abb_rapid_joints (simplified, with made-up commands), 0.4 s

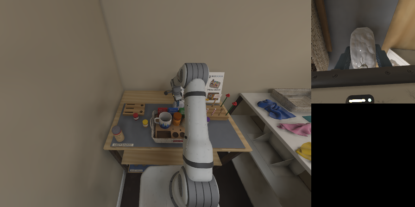R joints 3 46 88 -14 45 -93, 675 -66 90, 3 -17 -98, 99 17 0, 49. Torso joints 553. Base. Camera 6 147 748, 71 -2 -70, -3 -100 0
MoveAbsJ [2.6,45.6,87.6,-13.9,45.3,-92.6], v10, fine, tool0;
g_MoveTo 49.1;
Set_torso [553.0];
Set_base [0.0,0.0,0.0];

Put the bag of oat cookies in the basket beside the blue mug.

MoveAbsJ [2.4,40.5,87.2,-12.8,50.9,-94.1], v150, fine, tool0;
g_MoveTo 39.7;
